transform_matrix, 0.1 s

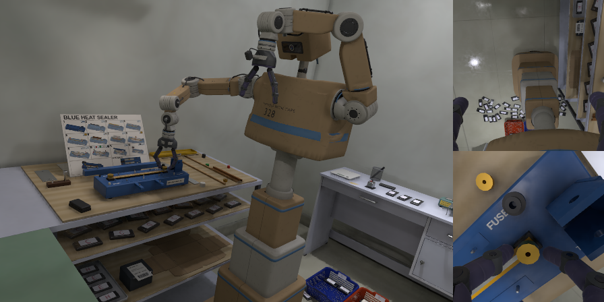R 339 -447 99, 0 0 -100, -72 69 0, 31, tips 0 -24 146, 0 23 146. L 342 59 524, 0 0 -100, 0 -100 0, 126, tips 0 75 146, 0 -74 147. Base. Camera 1171 760 600, -69 -68 -25, -72 68 15
right matrix: -0.692 -0.721 0.004 0.339 -0.721 0.692 0.000 -0.447 -0.003 -0.003 -1.000 0.099; gripper: 0.031; thumb: 0.000 -0.024 0.146; index: 0.000 0.023 0.146
left matrix: 1.000 0.000 -0.002 0.342 0.000 -1.000 0.002 0.059 -0.002 -0.002 -1.000 0.524; gripper: 0.126; thumb: 0.000 0.075 0.146; index: 0.000 -0.074 0.147
base: 0.000 0.000 0.000

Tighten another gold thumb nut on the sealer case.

right matrix: -0.698 -0.716 0.003 0.340 -0.716 0.698 0.001 -0.447 -0.003 -0.002 -1.000 0.098; gripper: 0.020; thumb: 0.000 -0.018 0.146; index: 0.000 0.018 0.146
left matrix: 1.000 0.000 -0.003 0.342 0.000 -1.000 0.002 0.059 -0.003 -0.002 -1.000 0.524
